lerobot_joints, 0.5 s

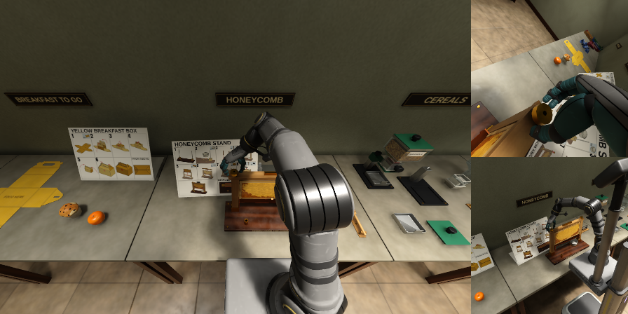R joints -41 17 -38 98 48 76 -108, 427 164 302, 1 -1 -100, -12 99 -1, 39, tips 13 14 104, 20 65 105, 6 65 106. Torso joints 589. Base. Head 0 45. Camera 21 159 784, 71 0 -71, 0 -100 0
{"j1.pos": -41.1, "j2.pos": 17.0, "j3.pos": -37.6, "j4.pos": 97.9, "j5.pos": 48.2, "j6.pos": 76.4, "j7.pos": -107.8, "grip.pos": 48, "thumb_x.pos": 12.5, "thumb_y.pos": 13.6, "thumb_z.pos": 104.4, "index_x.pos": 20.1, "index_y.pos": 65.0, "index_z.pos": 105.4, "middle_x.pos": 6.0, "middle_y.pos": 65.2, "middle_z.pos": 105.5, "t1.pos": 588.8, "forward.pos": 0.0, "left.pos": 0.0, "turn_left.pos": 0.0, "pan.pos": 0.0, "tilt.pos": 45.0}

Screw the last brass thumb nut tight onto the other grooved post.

{"j1.pos": -34.2, "j2.pos": 30.2, "j3.pos": -31.3, "j4.pos": 80.0, "j5.pos": 43.5, "j6.pos": 98.9, "j7.pos": -132.0, "grip.pos": 49, "thumb_x.pos": 12.6, "thumb_y.pos": 13.4, "thumb_z.pos": 104.4, "index_x.pos": 20.1, "index_y.pos": 65.0, "index_z.pos": 105.3, "middle_x.pos": 5.9, "middle_y.pos": 65.3, "middle_z.pos": 105.5, "t1.pos": 588.9, "forward.pos": -0.1, "left.pos": 0.1, "turn_left.pos": 0.0, "pan.pos": -0.1, "tilt.pos": 44.9}
